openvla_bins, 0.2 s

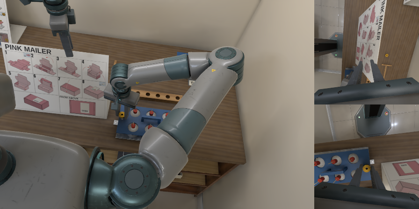R -151 43 985, -12 53 84, -94 -34 8, 29. L -322 -202 836, -11 54 83, -20 -84 51, 30. Base. Camera 950, 12 -54 -84

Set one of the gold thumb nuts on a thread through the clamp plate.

127 130 131 128 128 128 38 128 128 128 128 128 128 60 128 128 128
